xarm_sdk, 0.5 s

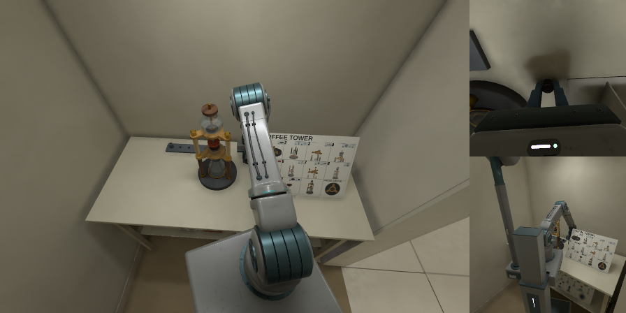R 574 -149 19, -16 6 -99, -36 -93 0, 23. Base. Head -19 52. Camera -5 125 861, 58 -21 -79, -33 -94 0
arm.set_servo_cartesian([574.3, -149.4, 19.4, -180.0, 9.9, -21.1])
arm.set_gripper_position(174)
base.move(0.0, 0.0, 0.0)
head.move(-19.4, 51.8)

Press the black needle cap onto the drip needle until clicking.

arm.set_servo_cartesian([574.6, -149.2, 107.6, -180.0, 9.9, -20.3])
arm.set_gripper_position(0)
